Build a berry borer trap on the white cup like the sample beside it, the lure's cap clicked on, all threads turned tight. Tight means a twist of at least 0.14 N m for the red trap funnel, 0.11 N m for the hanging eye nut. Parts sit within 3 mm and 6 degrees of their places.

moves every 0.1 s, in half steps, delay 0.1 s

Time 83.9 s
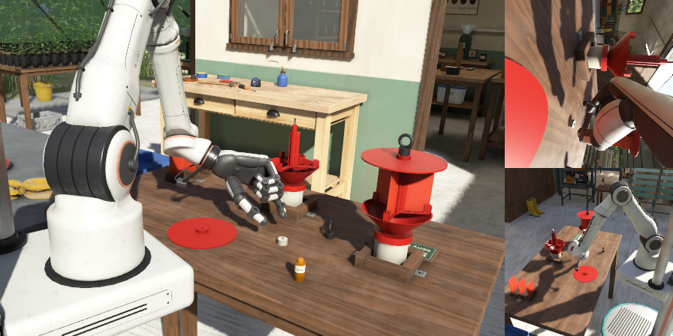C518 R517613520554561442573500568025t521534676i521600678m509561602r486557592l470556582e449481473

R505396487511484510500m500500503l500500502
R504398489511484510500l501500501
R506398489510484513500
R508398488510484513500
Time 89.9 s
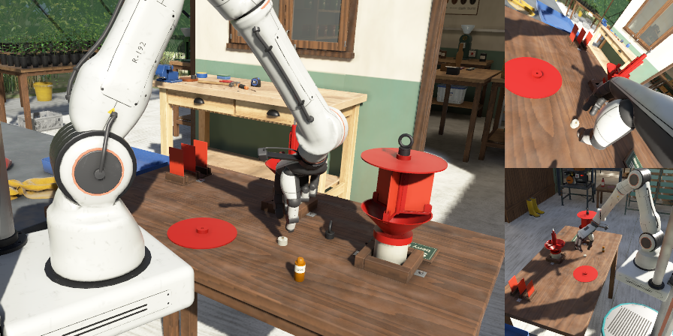C518 R525618511499600505485495599041t521535676i533598678m509597677r486557592l470556584e475478446

R488552497t500506499i500497500m500497500r500500499l500500499
R494540496t500497501i500502501m500503501r500500502l500499502
R499526498l500500501
R500512500
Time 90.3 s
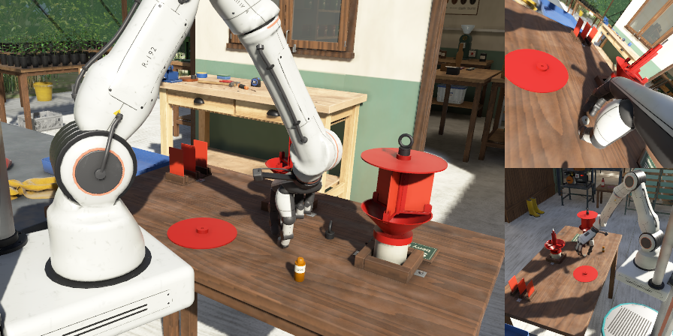C518 R523627511499600505485495599038t522538676i533597678m509597678r486557593l470555584e480481448

R499504498
hold
Rt500498501
hold
Rt499497501
hold
Rt499496500
Rt499501500i500496500m500497500
Rt500504500i500494500m500495500
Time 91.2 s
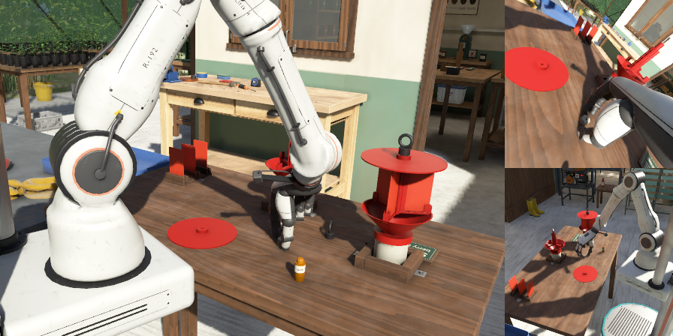C518 R524628511499600505485495599041t522536677i533598678m509598678r486557593l470555585e481481449

Ri500494500
R497502499502500499500t500504500i500494500m500495500
Rt500505500i500494500m500495500
R498504501i500494500m500495500
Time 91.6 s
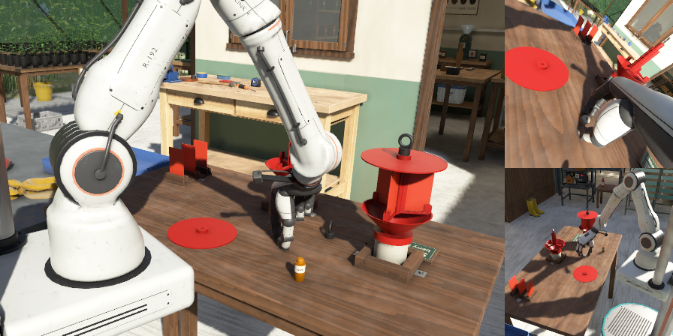C518 R523628511500600505485495599032t522538677i533590678m509592678r486557593l470555585e481481449

Rt500506500i500494500m500495500
Rt500507500i500494500m500495500
Rt500507500i500494500m500495500
Rt500508499i500493499m500495500
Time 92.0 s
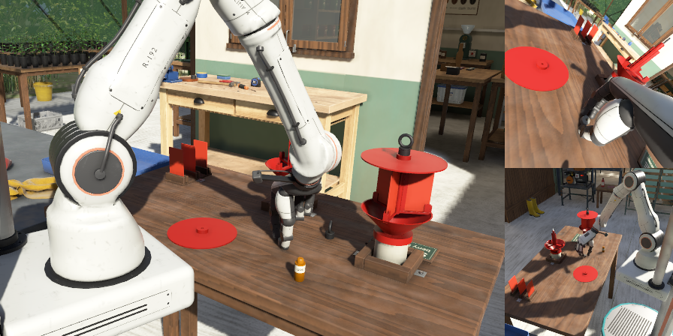C518 R524628511500600504485496599023t522541677i533584679m509586678r486557593l470555585e481481449

Rt500509499i500493499m500495500
Rt500504499i500499500m500495500
Rt500508498i499498499m500499499
Rt501515496i499495498m500496497r500500497l500501497
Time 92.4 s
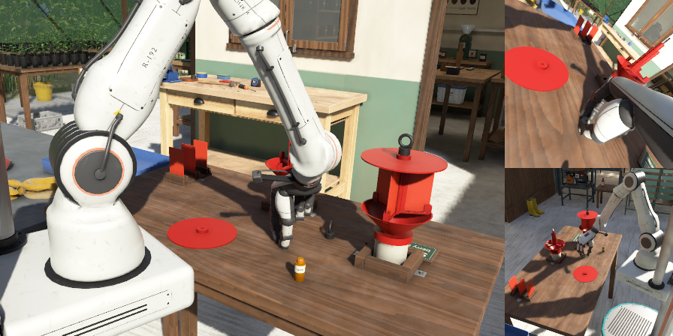C518 R524628511500600504485496599016t522543678i534578678m509582679r486557593l470555585e481481449

Rt501523494i498491497m500493496r500500496l501500496
Rt502522493m500492496r500500496l501501496
R497500499t502522493i498490496m499491496r500500496l501501496
R497484499r500500496
